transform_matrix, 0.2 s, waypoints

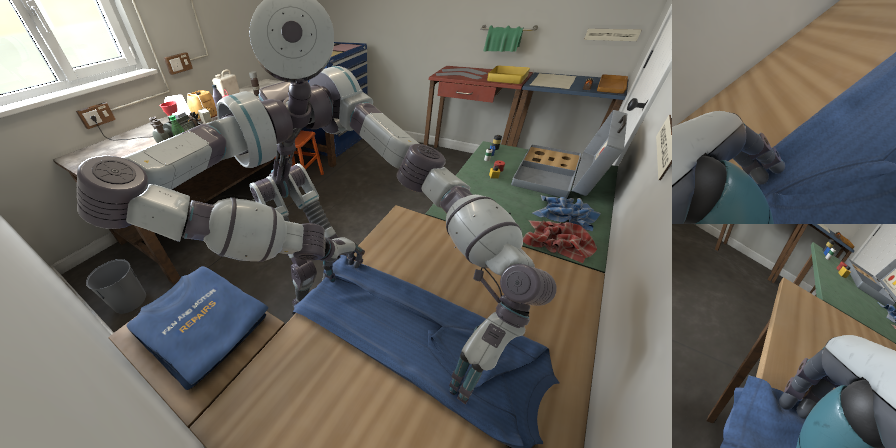R 495 -144 22, 0 2 -100, -7 100 2, 72, tips 22 14 153, 29 106 155, 6 108 154. L 956 -118 25, 0 -2 -100, -14 99 -2, 111, tips 22 8 154, 30 -124 155, 6 -123 154. Base. Camera 1077 -550 797, -64 44 -63, 61 78 -8
right matrix: -0.997 -0.075 -0.001 0.495 -0.075 0.997 0.022 -0.144 -0.001 0.022 -1.000 0.022; gripper: 0.072; thumb: 0.022 0.014 0.153; index: 0.029 0.106 0.155; middle: 0.006 0.108 0.154
left matrix: -0.991 -0.137 0.001 0.956 -0.137 0.990 -0.019 -0.118 0.001 -0.019 -1.000 0.025; gripper: 0.111; thumb: 0.022 0.008 0.154; index: 0.030 -0.124 0.155; middle: 0.006 -0.123 0.154
base: 0.000 0.000 0.000

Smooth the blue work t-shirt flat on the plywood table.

right matrix: -0.997 -0.074 -0.004 0.498 -0.075 0.997 0.021 -0.144 0.003 0.021 -1.000 0.019; gripper: 0.073; thumb: 0.022 0.013 0.154; index: 0.029 0.106 0.154
left matrix: -0.990 -0.137 0.027 0.959 -0.137 0.990 -0.015 -0.117 -0.025 -0.019 -1.000 0.023; gripper: 0.108; thumb: 0.021 0.005 0.154; index: 0.030 -0.123 0.155
